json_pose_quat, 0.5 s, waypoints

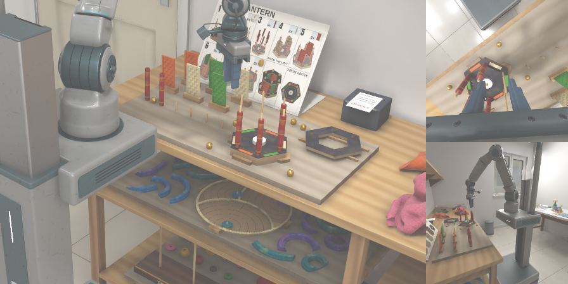R 421 -173 227, 1 0 -100, 50 87 0, 36. Base. Camera -1044 -1118 1027, 72 49 -50, 58 -81 5
{"arm": {"position": [0.421, -0.173, 0.227], "rotation": [0.003, 0.259, 0.966, 0.000], "gripper": 0.036}, "base": [0.000, 0.000, 0.000]}

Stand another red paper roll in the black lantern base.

{"arm": {"position": [0.470, 0.010, 0.197], "rotation": [0.001, 0.259, 0.966, 0.000]}}
